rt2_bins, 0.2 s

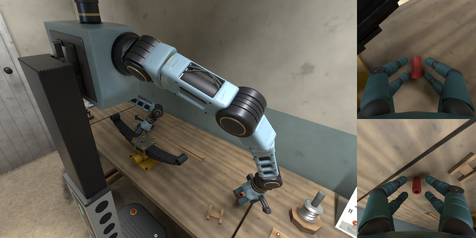R 304 -530 64, 16 25 -96, -82 57 1, 35, tips 19 -26 131, 19 26 131, -19 26 131, -19 -26 131. L 288 180 33, -49 39 -78, 62 78 0, 33, tips 19 24 131, 19 -25 131, -19 -25 131, -19 25 131. Base. Camera -245 -627 740, 64 56 -52, 66 -75 2

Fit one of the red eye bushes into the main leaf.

0 128 128 128 128 128 128 175 128 128 128 128 128 128 128 128 128 128 128 128 126 129 126 128 127 130 198 128 126 128 128 130 128 128 130 128 128 125 128 128 128 128
